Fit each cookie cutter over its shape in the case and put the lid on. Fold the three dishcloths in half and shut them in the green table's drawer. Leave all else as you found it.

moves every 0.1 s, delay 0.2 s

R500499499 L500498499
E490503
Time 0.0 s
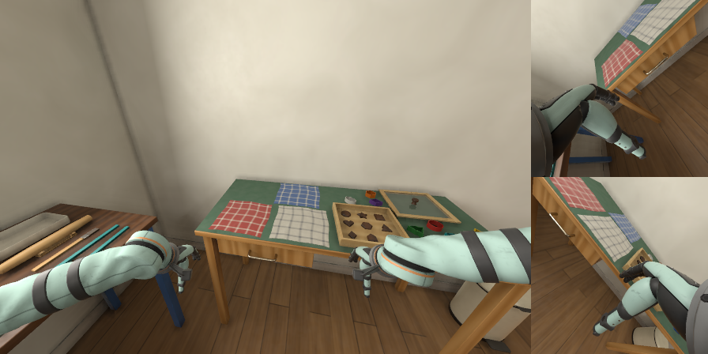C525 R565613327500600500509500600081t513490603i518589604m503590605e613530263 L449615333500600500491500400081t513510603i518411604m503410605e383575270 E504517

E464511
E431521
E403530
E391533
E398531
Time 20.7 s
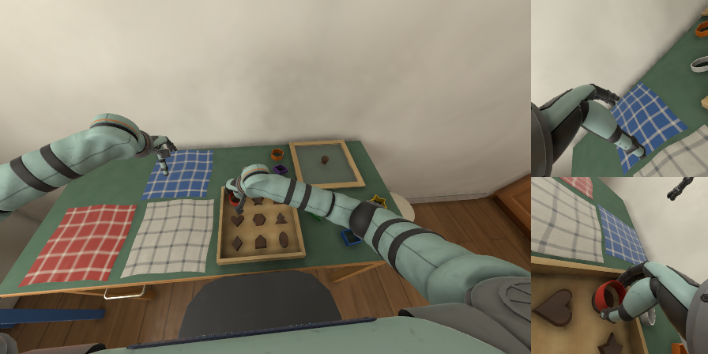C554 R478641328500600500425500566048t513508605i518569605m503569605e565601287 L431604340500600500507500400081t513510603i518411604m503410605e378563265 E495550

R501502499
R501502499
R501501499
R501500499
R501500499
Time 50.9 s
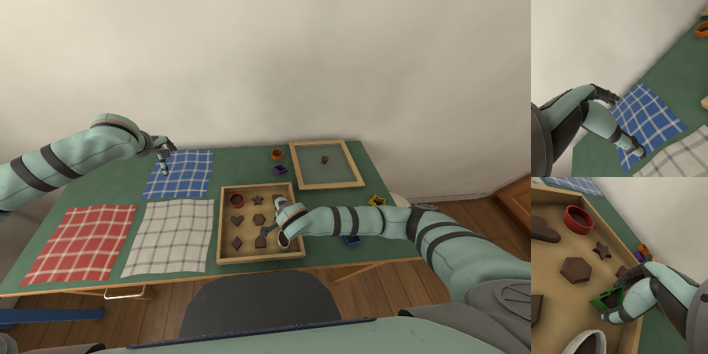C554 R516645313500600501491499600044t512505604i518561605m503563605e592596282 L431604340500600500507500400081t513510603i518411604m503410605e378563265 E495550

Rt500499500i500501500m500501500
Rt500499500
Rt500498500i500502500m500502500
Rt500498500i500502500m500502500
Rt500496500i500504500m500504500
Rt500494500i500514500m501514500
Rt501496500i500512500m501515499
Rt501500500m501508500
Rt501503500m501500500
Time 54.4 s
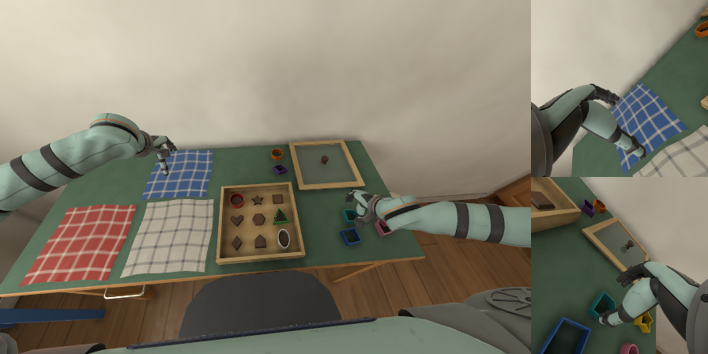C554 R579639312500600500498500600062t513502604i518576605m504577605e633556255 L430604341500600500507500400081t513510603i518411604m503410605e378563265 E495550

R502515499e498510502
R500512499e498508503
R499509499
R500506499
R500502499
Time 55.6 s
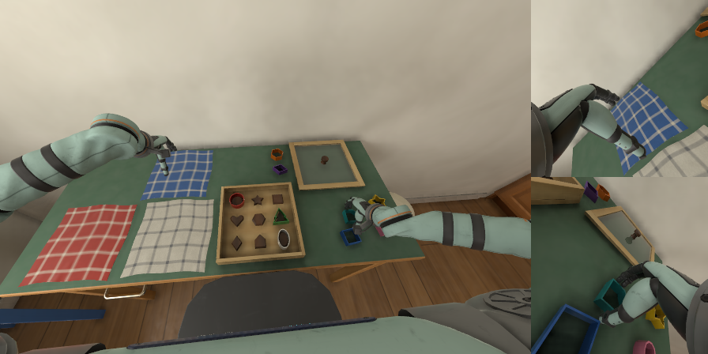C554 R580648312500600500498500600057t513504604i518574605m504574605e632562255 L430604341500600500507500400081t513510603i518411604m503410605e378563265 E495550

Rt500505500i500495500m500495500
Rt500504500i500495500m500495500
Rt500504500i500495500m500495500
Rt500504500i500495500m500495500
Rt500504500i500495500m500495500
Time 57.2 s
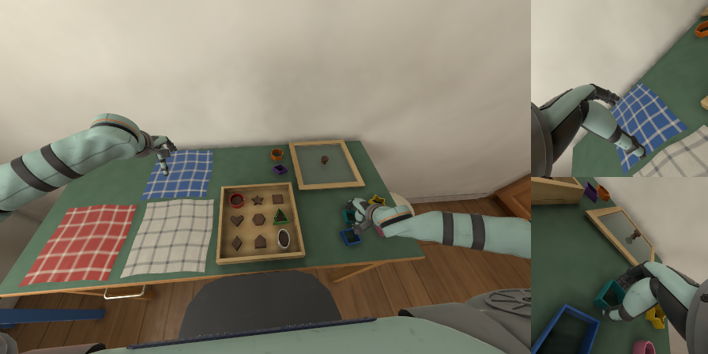C554 R580648312500600499498501600039t513512604i517564605m503564605e632561255 L430604341500600500507500400081t513510603i518411604m503410605e378563265 E495550

R499483499
R495479498500498500500
R489477496500496500500
R482480494500492500500
R477484493500489500500
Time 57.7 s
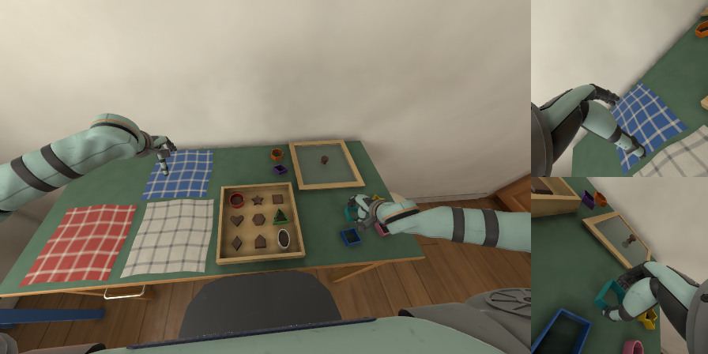C554 R578639312500600500496500600039t513512604i517564605m503564605e633555255 L430604341500600500507500400081t513510603i518411604m503410605e378563265 E495550

R475488492500486500500
R473492491500484500500
R473494491500484500500
R474496492500484501500
R474498492500484501500t500513498
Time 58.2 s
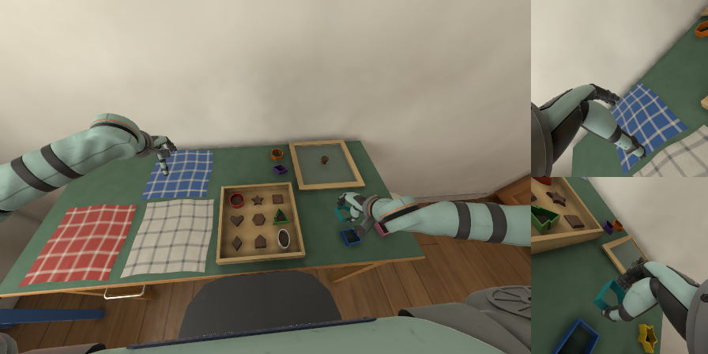C554 R563633308501600500469500595039t513512604i517564605m503564605e632556258 L430604341500600500507500400081t513510603i518411604m503410605e378563265 E495550

R474499492500484500500
R475499492500484500500e493505515
R475498492500484501500
R475498492500484501500
R475499492500484500500
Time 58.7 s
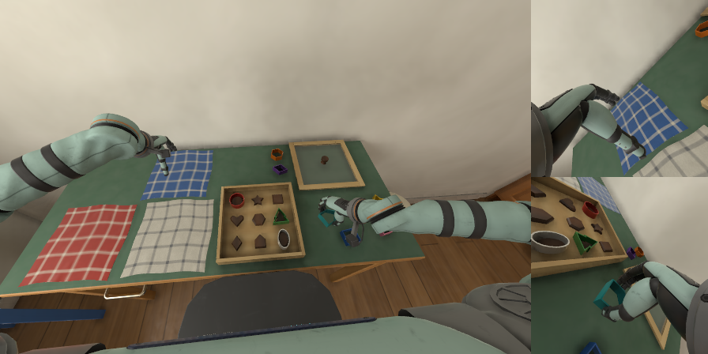C554 R549633304500600500441500581039t513512604i517564605m503564605e628560265 L430604341500600500507500400081t513510603i518411604m503410605e378563265 E495550

R475499492500485500500
R475499492500485500500
R475499491500484500500
R475499491499484500500
R475498492499484501500
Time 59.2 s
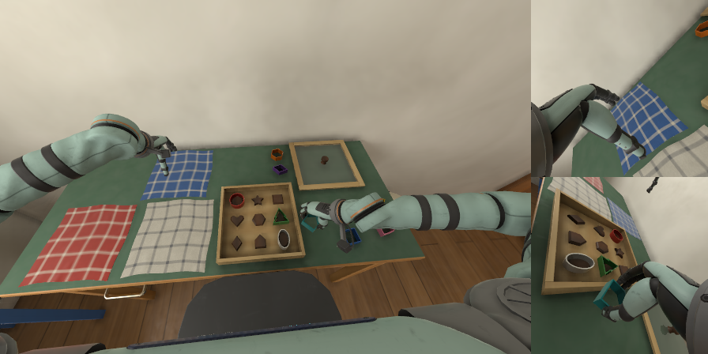C554 R535633300501600501420500560039t513512604i517564605m503564605e622565274 L430604341500600500507500400081t513510603i518411604m503410605e378563265 E495550

R475498492500484501500
R475499492500484500500
R475499491500484500500
R475499492500484500500
R475498492500484500500
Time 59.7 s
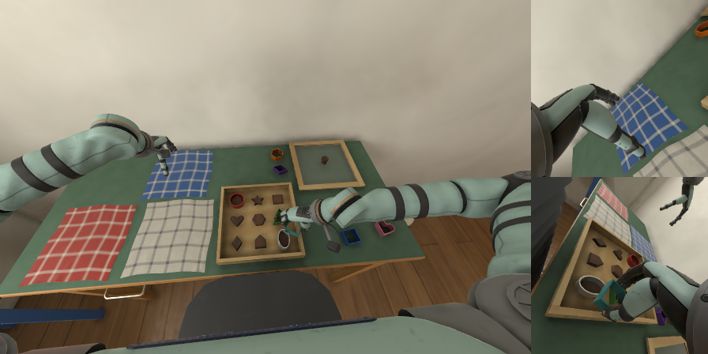C554 R521633296500600500405500532039t513512604i517564605m503564605e613567286 L430604340500600500507500400081t513510603i518411604m503410605e378563265 E495550

R476498492500485500500
R476499492500485500500
R476501492500486500500
R478503492500489501500
R482504494500493501500e479502511
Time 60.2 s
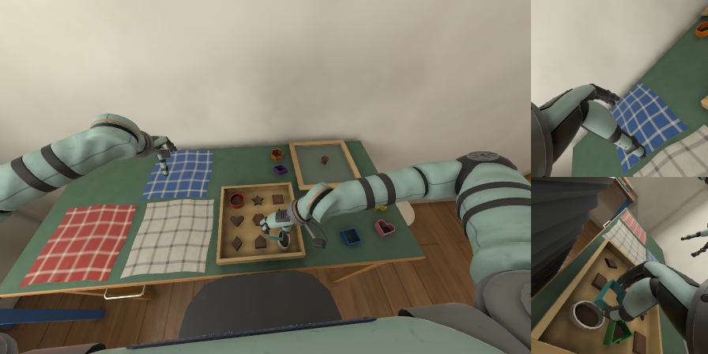C554 R508633293501600501400501506039t513512604i517564605m503564605e599566297 L431604340500600500507500400081t513510603i518411604m503410605e378563265 E495550

R486505495500496500500
R489504496500497500500
R493503496
R497501497
hold
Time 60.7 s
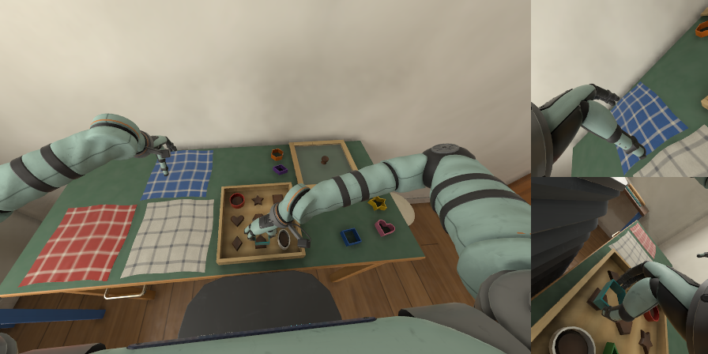C554 R499636291500600500400500494039t513512604i517564605m503564605e591568301 L431604340500600500507500400081t513510603i518411604m503410605e378563265 E495550

hold
Rt499513499i501492499
hold
R501500499500499500500
R501503499
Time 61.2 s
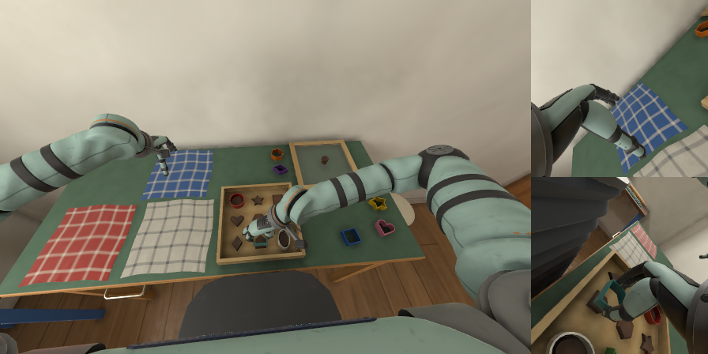C554 R499637290500600500400500495039t511512605i518563605m504564605e591569301 L431604340500600500507500400081t513510603i518411604m503410605e378563265 E495550

R501504498
R501504498500499500500t502514498m500495499
R501504498
R501504498500499501500
R501504498
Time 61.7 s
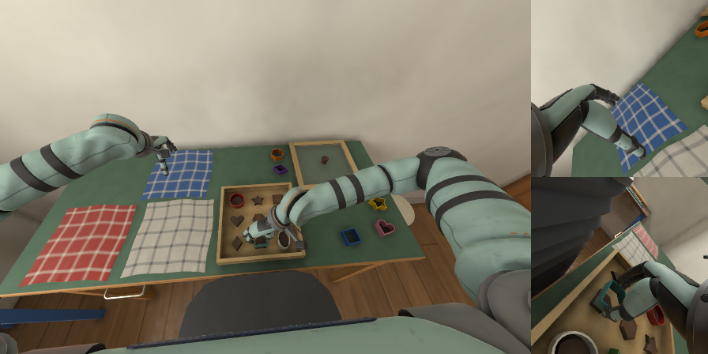C554 R499639290500600500400500493039t512512605i519563606m504564605e590570301 L431604340500600500507500400081t513510603i518411604m503410605e378563265 E495550

R500504499
R500504499
R501504499
R501503499
R500502499
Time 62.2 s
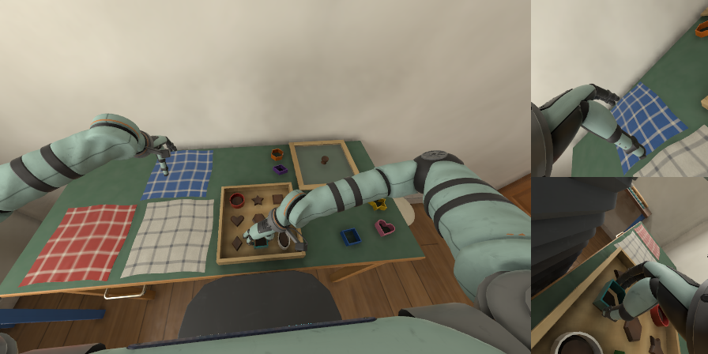C554 R499642290500600500400500492039t512512605i519564606m504564605e590572300 L431604340500600500507500400081t513510603i518411604m503410605e378563265 E495550

R500502499
R501501499
R501501499t503513498
R501501499
R501501499
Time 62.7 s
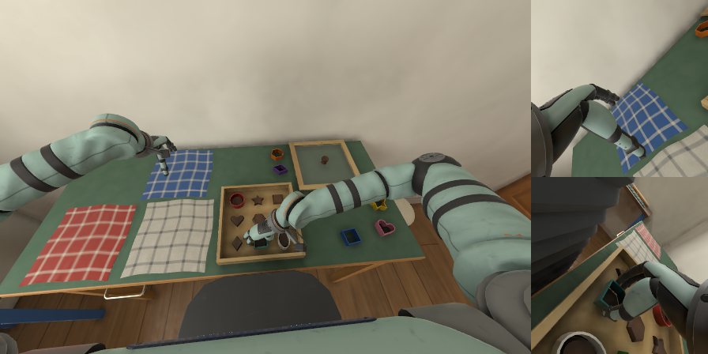C554 R499644290500600500400500492039t513512605i519564606m504564605e590573299 L431604340500600500507500400081t513510603i518411604m503410605e378563265 E495550

hold
R500500499
R500501499
R501501499
R501501499
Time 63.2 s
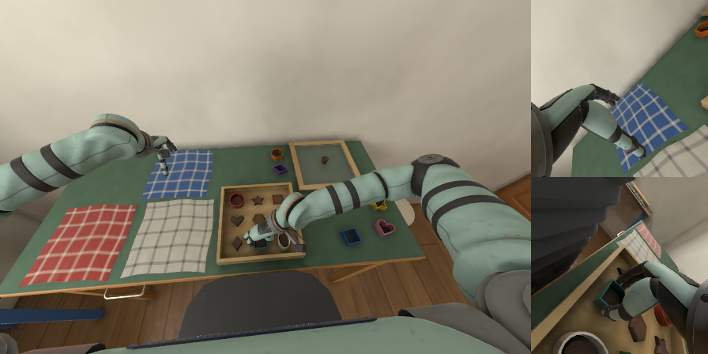C554 R499645290500600500400500492039t514512605i519564606m504564605e590574299 L431604340500600500507500400081t513510603i518411604m503410605e378563265 E495550

hold
hold
R501499499t500513498i499492498
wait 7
Rt500511499i500493499m500496499
Rt500505500i500497500m500498500
Rt500499500i500501500m500501500
Rt500499500i500501500
Rt500498500i500502500m500502500
Rt500498500i500502500m500502500
Rt500496500i500505500m500505500
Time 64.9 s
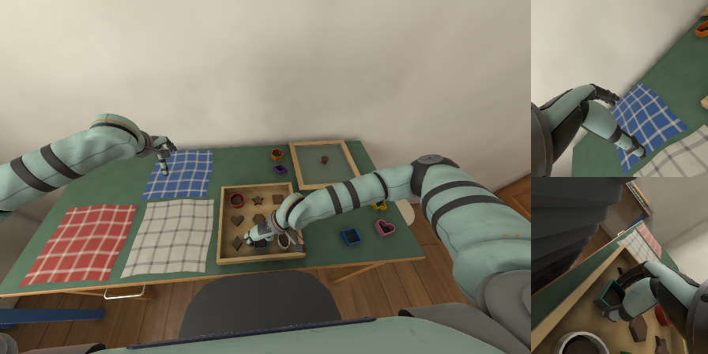C554 R499645290500600500400500492044t513509605i518566605m504566606e590574299 L431604340500600500507500400081t513510603i518411604m503410605e378563265 E495550

Rt500497500i500505500m500506500
Rm500504500
hold
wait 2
R501496499
R501493499t499500500
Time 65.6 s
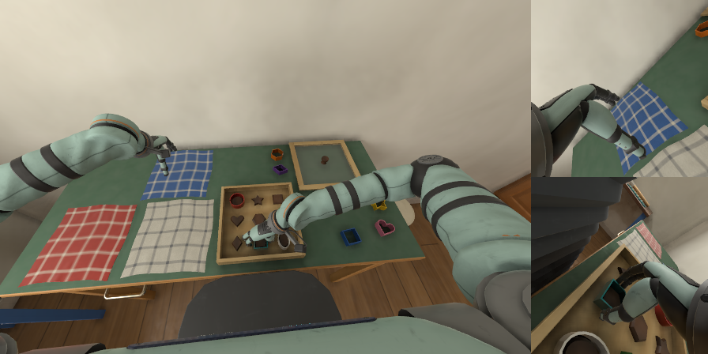C554 R499645290500600500400500492052t513507605i518571605m503571606e590574299 L431604340500600500507500400081t513510603i518411604m503410605e378563265 E495550

R500490499
R502486499t500498500i500503500m500503500
R511482500t500495500i500506500m500506500
R522481501500499500500t500495500
R532484501
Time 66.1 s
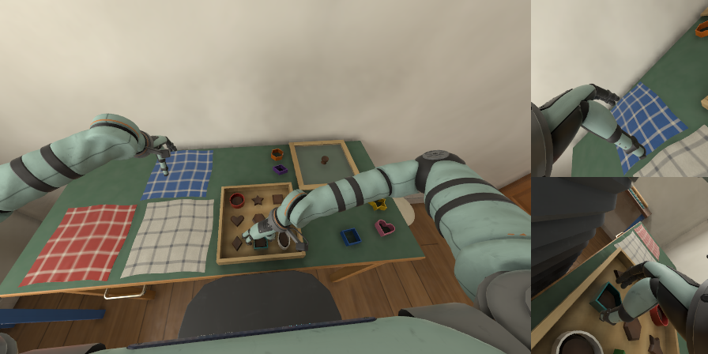C554 R501639290500600500400500492057t513505605i518574605m503574606e593569300 L431604340500600500507500400081t513510603i518411604m503410605e378563265 E495550

R538488501500498500500
R541493501500498499500
R542497502500498499500
R542499503500497500500
R542500503500497500500
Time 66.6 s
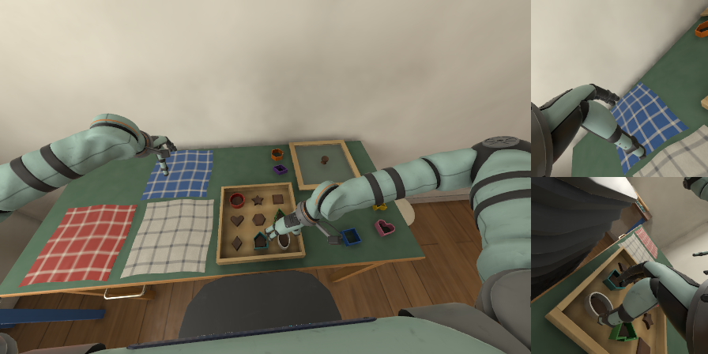C554 R521634291500600501401500489063t513501605i518577605m503577605e608555293 L430604340500600500507500400081t513510603i518411604m503410605e378563265 E495550

R542500502499498499500
R542500502499498499500
R542500502500497499500
R542501502
R542500502500498500500
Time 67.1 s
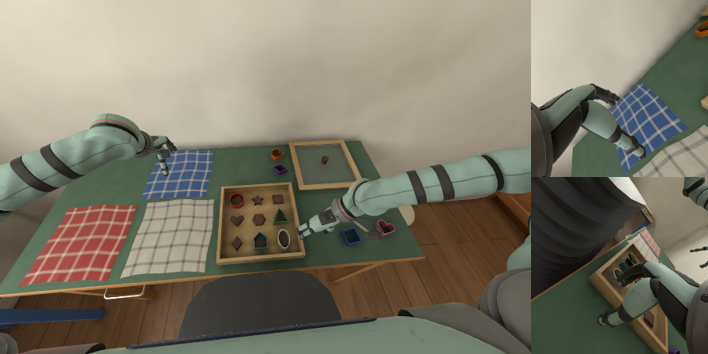C554 R545634292500600501401500484063t513501605i518577605m503577605e621544281 L431604340500600500507500400081t513510603i518411604m503410605e378563265 E495550

R542500503500497500500
R541500502500497499500
R540501502500498499500
R531508502
R521515501
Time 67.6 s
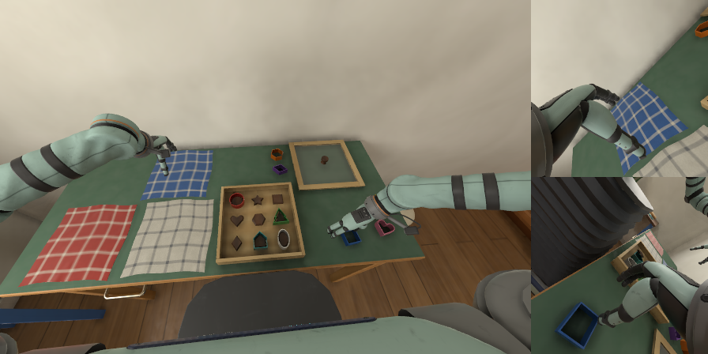C554 R568635293500600501402500480063t513501605i518577605m503577605e629541265 L430604341500600500507500400081t513510603i518411604m503410605e378563265 E495550

R513518500
R507518500500499499500
R503516500e496510509
R500512499
R499508499
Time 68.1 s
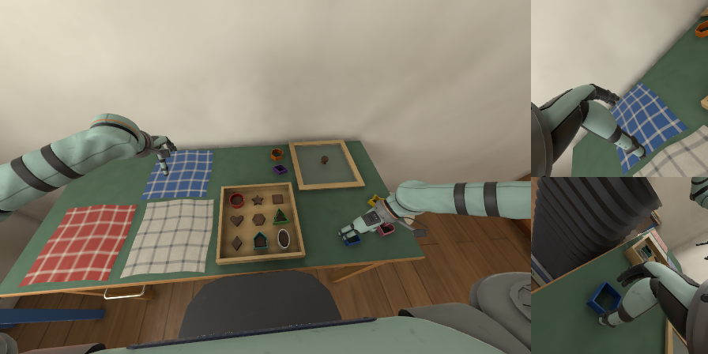C554 R575645294500600500402500479063t513501605i518577605m503577605e629546266 L430604340500600500507500400081t513510603i518411604m503410605e378563265 E495550

R500506499
hold
hold
hold
Rt500504500i500495500m500495500
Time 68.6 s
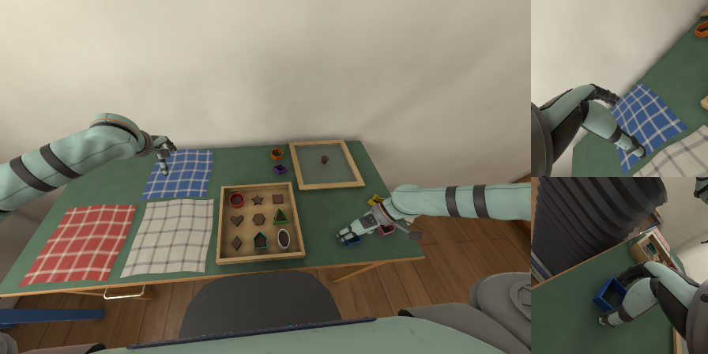C554 R575648294501600500402501479063t513501605i518577605m503577605e629548267 L430603340500600500507500400081t513510603i518411604m503410605e378563265 E495550

hold
Rt500504500i500495500m500495500
Rt500504500i500495500m500495500
Rt500504500i500495500m500495500
Rt500504500i500495500m500495500
Rt500504500i500495500m500495500
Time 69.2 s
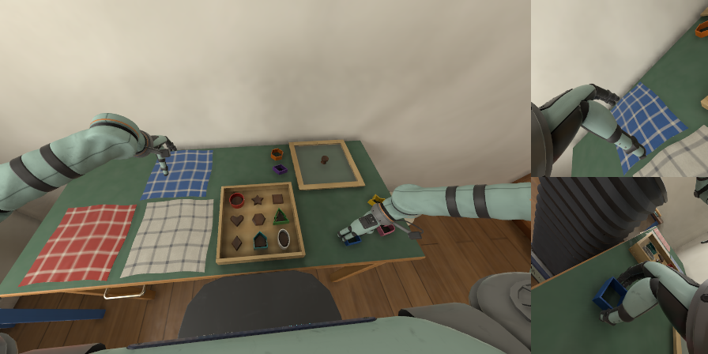C554 R575648294501600500402501479049t513507605i518569605m504569606e629548267 L430603340500600500507500400081t513510603i518411604m503410605e378563265 E495550

Rt500504500i500495500m500494500
Rt500499500i500498500m500494500
Rt500504500i500498500m500499500
Rt500510499i500496499m500499499
Rt501515499i499493499m500498499
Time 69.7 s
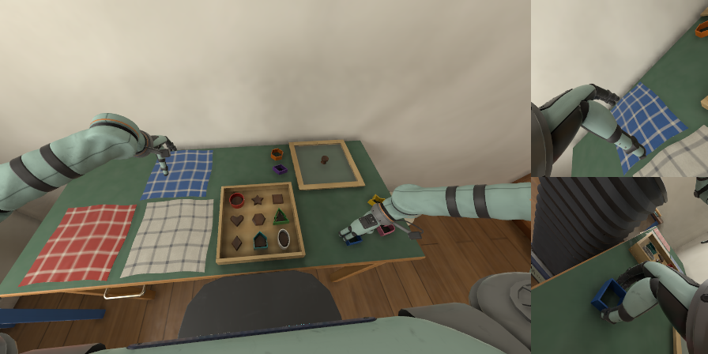C554 R575648294501600500402501479043t513509605i518565605m503565606e629548267 L430603340500600500507500400081t513510603i518411604m503410605e378563265 E495550

hold
Rt501514499i500491499m500494499
hold
hold
R500495499
R500491499
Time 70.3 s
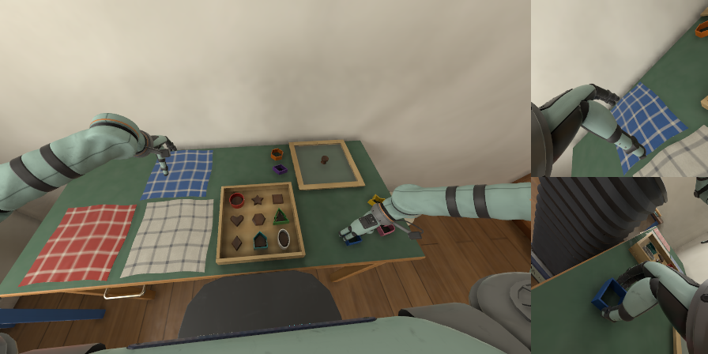C554 R575648294501600500402501479042t513510605i518564605m503565606e629548267 L430603340500600500507500400081t513510603i518411604m503410605e378563265 E495550

R499487499
R499483500
R496479502
R490476504
R482478509500501501500
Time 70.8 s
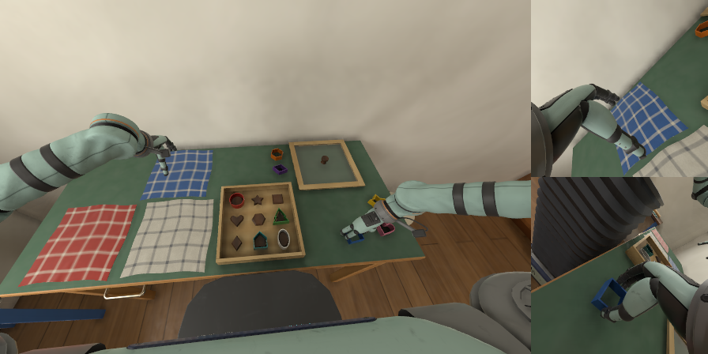C554 R574642294501600501402501479042t513510605i518564605m503565606e629543265 L430603340500600500507500400081t513510603i518411604m503410605e378563265 E495550

R474482515500502501500
R468488518500503500500e488502523
R465492520500503500500e484502529
R464495521500503500500
R463498520500503500500
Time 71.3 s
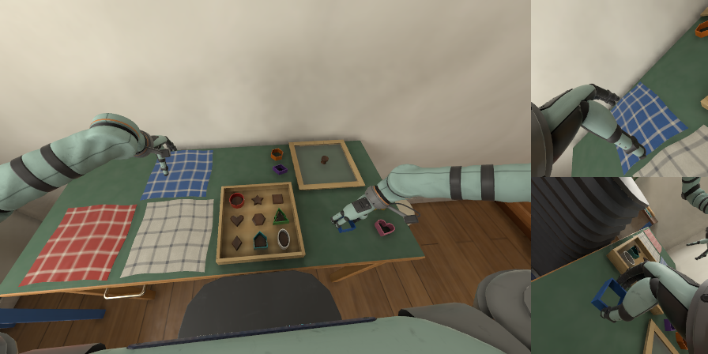C554 R560633303500600500401501483042t513510605i518564605m503565606e625542274 L430604341500600500507500400081t513510603i518411604m503410605e378563265 E495550

R464498520500503501500
R464499520500503501500
R464499520501503500500
R464499520501503500500
R464499520501503501500e470504524
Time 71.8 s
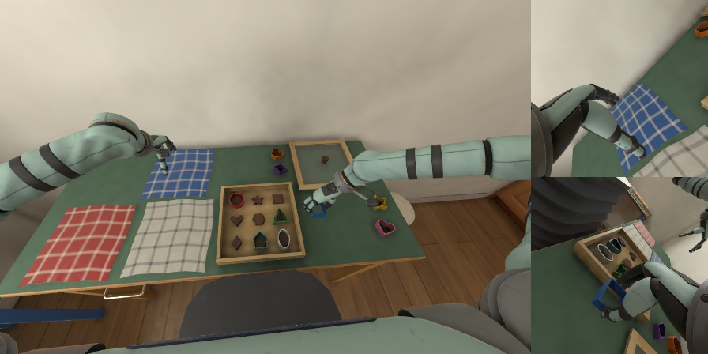C554 R542632314500600499401500488042t513510605i518564605m503565606e613546290 L431603340500600500507500400081t513510603i518411604m503410605e378562265 E495550

R464499520501503501500
R466500519501503500500
R470502517501502500500
R478504513
R486506508
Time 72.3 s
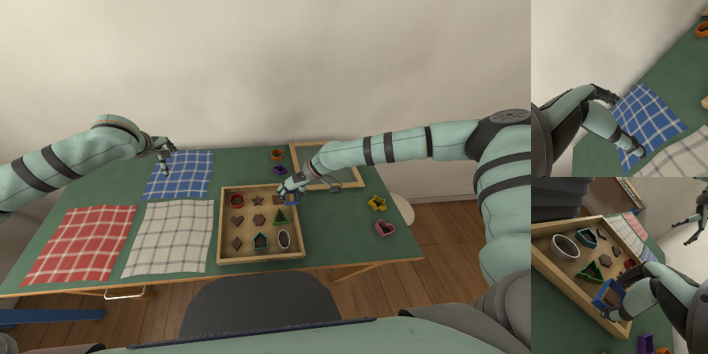C554 R522633326500600499400500493042t513510605i518564605m503565606e597549302 L431604340500600500507500400081t513510603i518411604m503410605e378563265 E495550

R492506504
R495504502
R497501501500501500500
hold
hold
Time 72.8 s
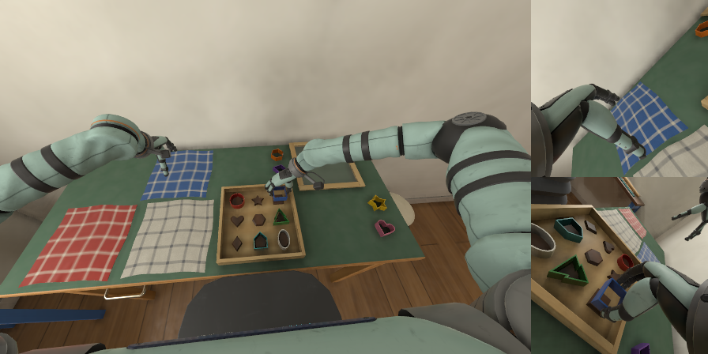C554 R516637330500600500400500494042t513510605i518564605m503565606e591553304 L431604340500600500507500400081t513510603i518411604m503410605e378563265 E495550

hold
R501500499
R500502499
R500504498501500501500
R500504498
R500504499
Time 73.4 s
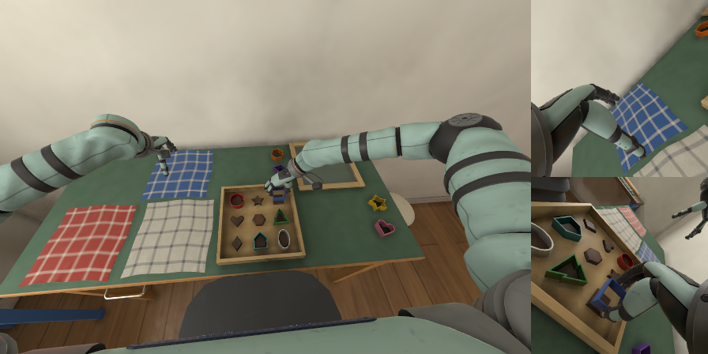C554 R515638330500600500400500494042t513510605i518564605m503565606e592554304 L431604340500600500507500400081t513510603i518411604m503410605e378563265 E495550

R500504499
R500504498
R500504499
R500504499
R500503499e496502502
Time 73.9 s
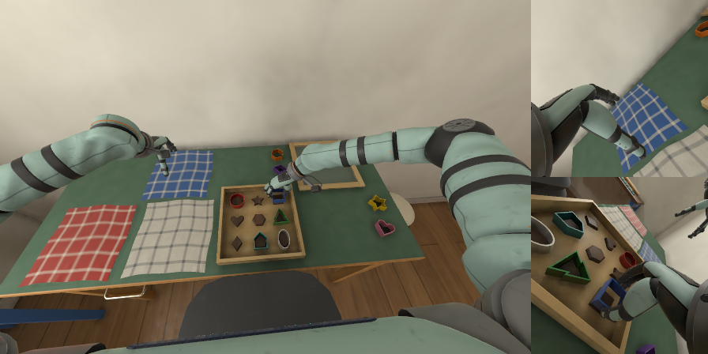C554 R515641330499600500400499494042t513510605i518564605m503565606e591557304 L431604340500600500507500400081t513510603i518411604m503410605e378563265 E495550

R501503499
R501503499
R500502499
hold
R500500498
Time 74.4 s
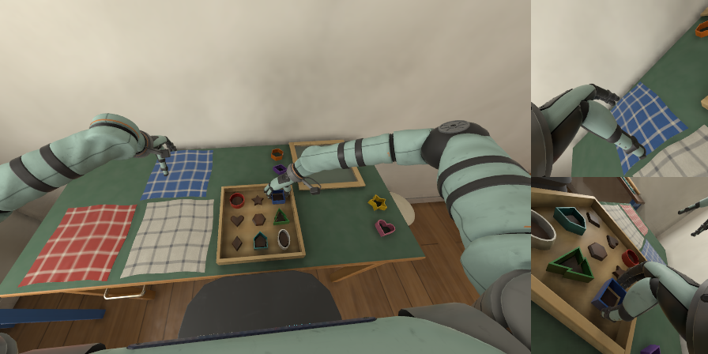C554 R515643330499600500400499494042t513510605i518564605m503565606e590557304 L431604340500600500507500400081t513510603i518411604m503410605e378563265 E495550

R501501499
R501501499
R500501499
hold
R501500499
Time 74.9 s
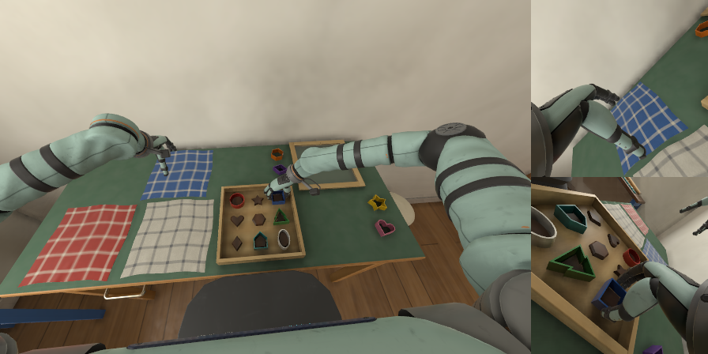C554 R515645330499600500400499494042t513510605i518564605m503565606e590558304 L431604340500600500507500400081t513510603i518411604m503410605e378563265 E495550

R501501499
hold
R501501499
hold
hold
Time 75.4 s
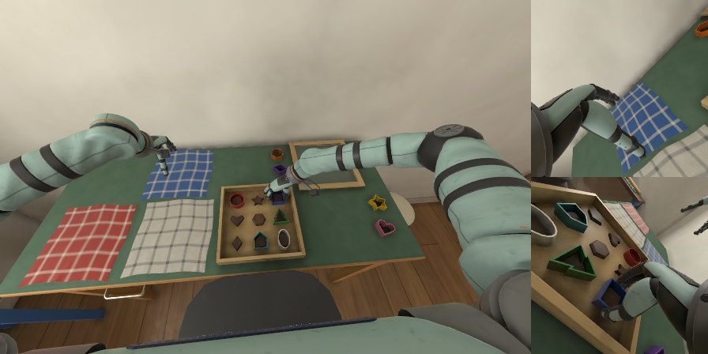C554 R515645330499600500400499494042t513510605i518564605m503565606e590559304 L431604340500600500507500400081t513510603i518411604m503410605e378563265 E495550

R501499499
hold
hold
hold
R501498499
hold
R500499499
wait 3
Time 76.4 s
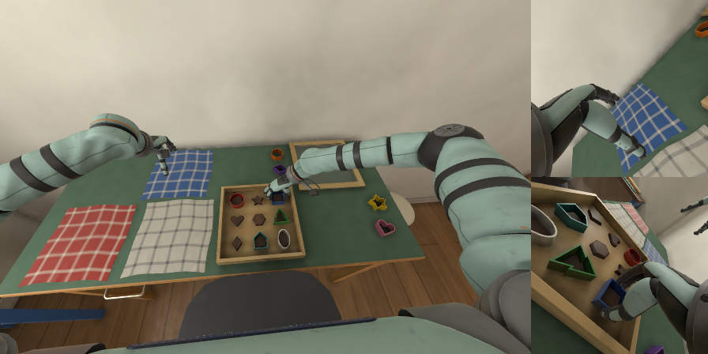C554 R515645330499600500400499494044t513508605i518565605m503565606e590559304 L431604340500600500507500400081t513510603i518411604m503410605e378563265 E495550

Rt500507499i499496499m500498499
Rt501500500i500499500m500499500
Rt500499500i500501500m500501500
Rt500499500i500502500m500502500
Rt500498500i500502500m500503500
Rt500498500i500503500m500503500
Rt500496500i500506500m500506500
Rt500498500
Rt499500500
Rt500501500
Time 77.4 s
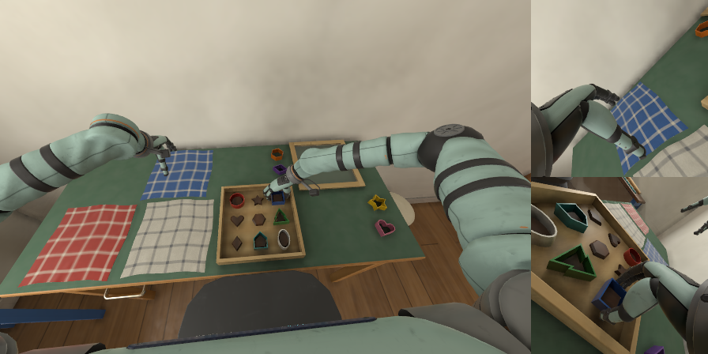C554 R515645330499600500400499494053t513505605i518570605m503571606e590559304 L431604340500600500507500400081t513510603i518411604m503410605e378563265 E495550

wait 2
R501497499
R501494499
R500489499
R502485499t500497500i500504500m500503500
R511484498500501500500t500491500i500509500m500509500
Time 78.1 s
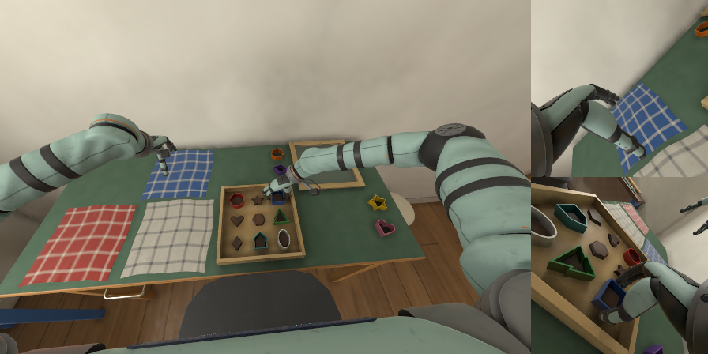C554 R515643330499600500400499494054t513506605i518572605m503573606e590557304 L431604340500600500507500400081t513510603i518411604m503410605e378563265 E495550

R522483498
R532485497499502500500
R539489497499504500500e528489485
R541492498500504500500
R541494498500504500500
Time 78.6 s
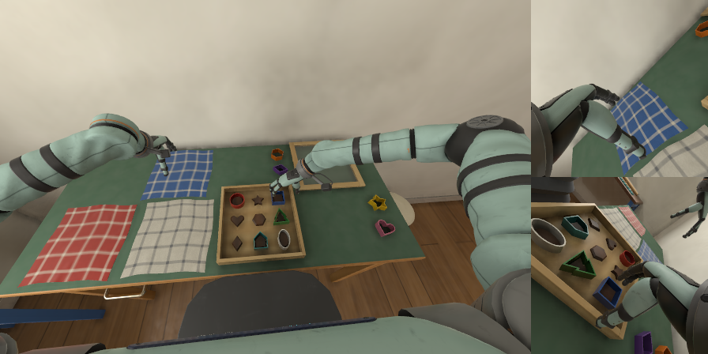C554 R528635329499600500400499498072t513497605i518581605m503581606e602550298 L431604340500600500507500400081t513510603i518411604m503410605e378563265 E495550

R542497497500505500500
R542499497500505499500
R541500497499505499500
R541500498499505500500
R542500498500505500500e517497480
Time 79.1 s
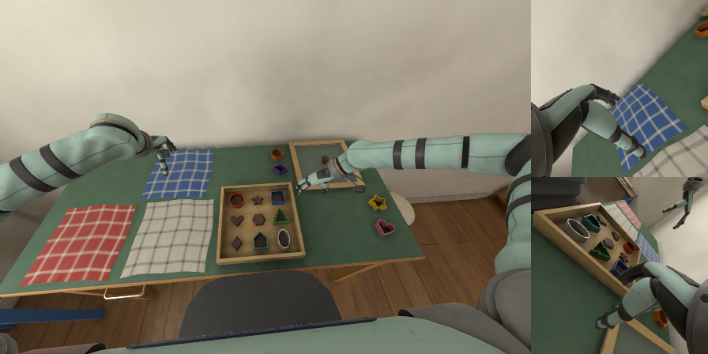C554 R549634328500600500400500506072t513497605i518581605m503582606e617549286 L430604340500600500507500400081t513510603i518411604m503410605e378563265 E495550

R542500497500505500500
R541499497500505499500
R541499498500505499500
R541500497500505500500
R542500497500505500500
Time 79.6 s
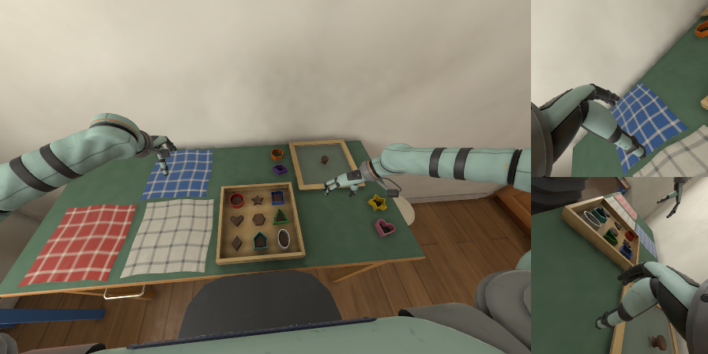C554 R572634327500600500401500516072t513497605i518581605m503582606e625547274 L430603340500600500507500400081t513510603i518411604m503410605e378563265 E495550

R541499498500505500500
R541499498500505499500e508506484
R540500497500505499500e508508482
R538502497500504500500e505509488
R530508498500503500500e502513494
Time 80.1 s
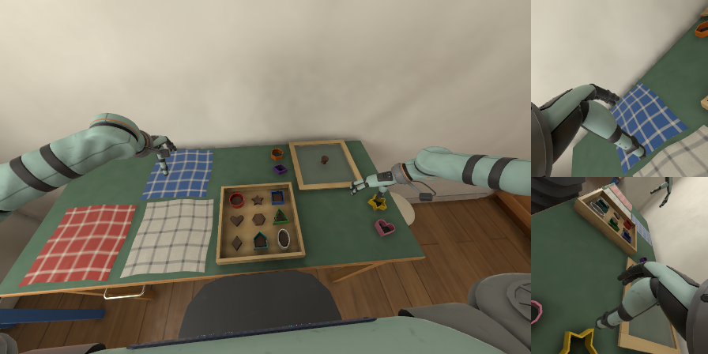C554 R596635325500600500403500526072t513497605i518581605m503582606e630548263 L430603340500600500507500400081t513510603i518411604m503410605e378563265 E495550

R520515498e500518497
R513517498500500499500e499520498
R507517499e498520499
R502515499e497517501
R500512499e497513501
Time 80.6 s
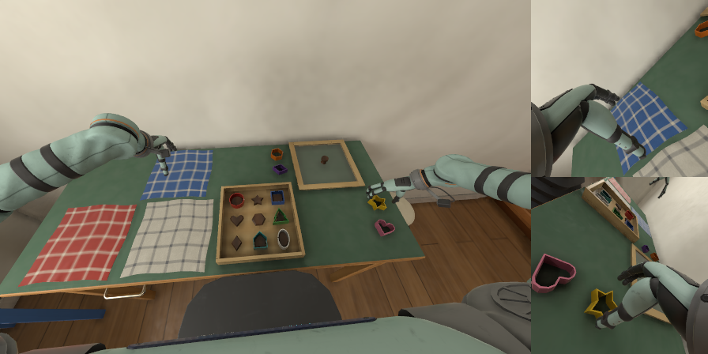C554 R609643324500600500404500529072t513497605i518581605m503582606e630558261 L430603340500600500507500400081t513510603i518411604m503410605e378563265 E495550

R500508499e498511499
R499505499
R500502499
hold
hold
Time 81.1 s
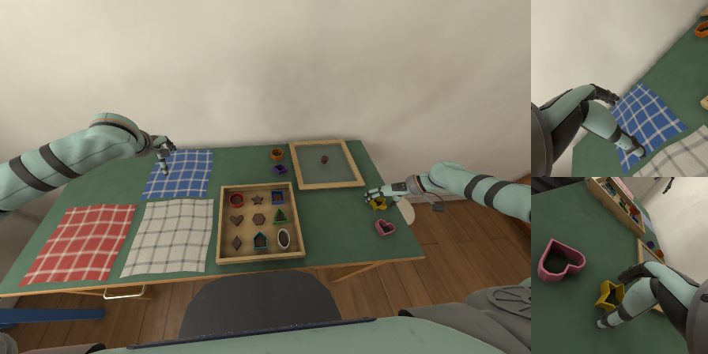C554 R609648324500600500404500529072t513497605i518581605m503582606e629562261 L430603340500600500507500400081t513510603i518411604m503410605e378562265 E495550

hold
R499498499
hold
R498498499
hold
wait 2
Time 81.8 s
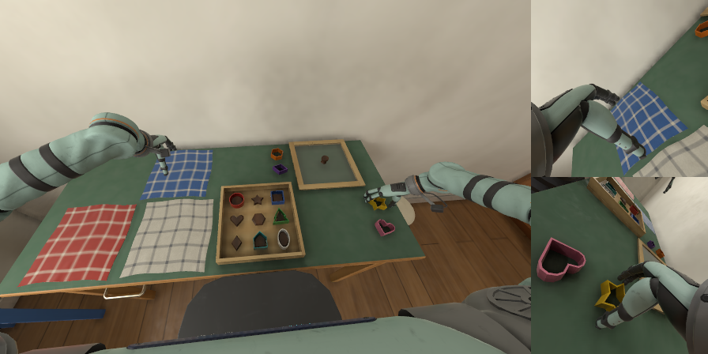C554 R609648324500600500404500529072t513497605i518581605m503581606e629562261 L430603340500600500507500400081t513510603i518411604m503410605e378562265 E495550

Rt500504500i500495500m500496500
hold
Rt500504500i500495500m500496500
Rt500504500i500495500m500495500
Ri500495500
Rt500503500i500495500m500495500
Rt500503500i500495500m500495500
